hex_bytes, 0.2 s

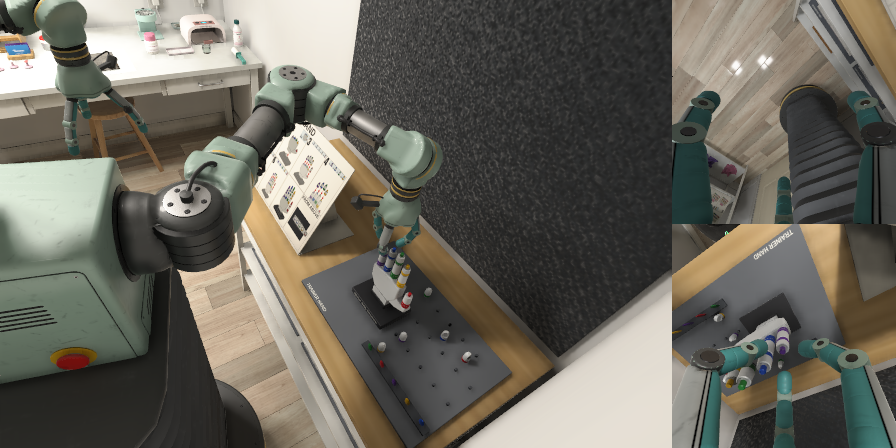R 185 611 550, 0 100 0, 47 0 88, 39, tips 0 -29 146, 23 13 146, -23 14 146. L -468 484 709, 0 100 0, 96 0 27, 142, tips 0 82 147, 71 -41 147, -71 -41 147. Base. Camera 820, 8 71 70, 99 -11 0

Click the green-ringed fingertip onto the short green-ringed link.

72E86F6A47FC80091CB6680080C8018008008008008008008017FC800800800800000800800800800800800800800800800800800
